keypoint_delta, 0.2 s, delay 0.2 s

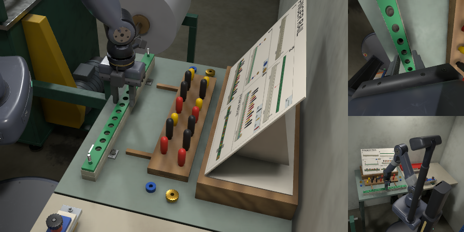R -107 698 825, 0 100 0, 97 0 -24, 36. Base. Camera 745, 3 67 74, 100 -4 0

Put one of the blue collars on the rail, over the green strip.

R499496500496501500506501498 B500500500
